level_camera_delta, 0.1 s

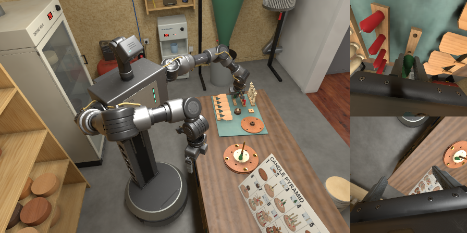R 28 798 531, 0 100 0, 48 0 87, 110. L 386 1165 1346, -1 94 34, -100 0 -2, 24. Base. Camera 1219, -6 71 71, 100 8 0

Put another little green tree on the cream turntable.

R500500500 L500499500500500500476 B500500500
